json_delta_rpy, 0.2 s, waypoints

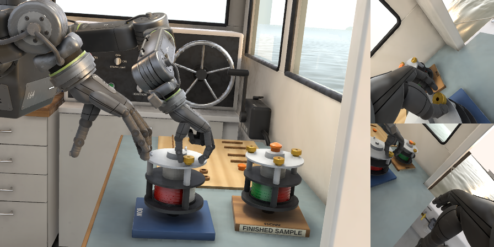R 423 -442 268, 0 1 -100, 94 34 0, 81, tips 13 -10 103, 18 89 104, 3 90 105, -11 90 102, -24 88 86. L 522 -137 175, -1 0 -100, -99 -17 1, 31, tips 19 -14 105, 20 -58 105, 5 -58 105, -8 -33 56, -18 -32 50. Base. Camera 597 -1067 467, -10 97 -23, 99 12 7

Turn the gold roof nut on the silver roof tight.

{"right": {"position": {"x": 0.6, "y": 3.1, "z": 1.2}, "rotation": {"roll": -0.1, "pitch": 0.0, "yaw": 0.0}}, "left": {"position": {"x": -23.9, "y": -8.2, "z": 0.4}, "rotation": {"roll": 0.1, "pitch": 0.0, "yaw": 0.0}, "grip": 0.30, "thumb": {"thumb_x": -7.9, "thumb_y": -7.3, "thumb_z": -1.1}, "index": {"index_x": 0.2, "index_y": 0.0, "index_z": 0.6}, "middle": {"middle_x": 0.5, "middle_y": -0.1, "middle_z": -0.1}, "ring": {"ring_x": 0.0, "ring_y": 0.1, "ring_z": 0.0}, "little": {"little_x": 0.2, "little_y": 0.0, "little_z": -0.9}}, "base": {"forward": 0.0, "left": 0.2, "turn_left": 0.1}}
